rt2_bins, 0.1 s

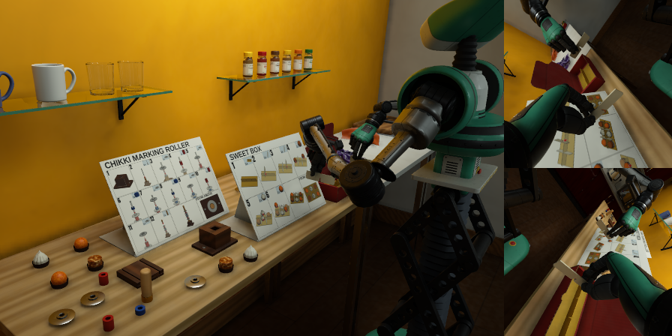R 360 -141 171, 25 2 -97, -2 100 1, 0, tips 15 42 124, 24 54 126, 7 54 125, -10 42 56, -22 42 51. L 398 140 173, 26 1 -97, 0 100 1, 0, tips 16 -40 124, 24 -52 125, 7 -51 125, -10 -43 56, -22 -42 51. Base. Camera -298 1393 660, 58 -75 -32, -78 -62 3

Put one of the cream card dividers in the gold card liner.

0 128 128 128 128 128 128 255 128 128 128 128 128 128 128 128 128 128 128 128 128 128 128 128 128 128 128 128 128 255 128 128 128 128 128 128 128 128 128 128 128 128 128 128 128 127 123 128
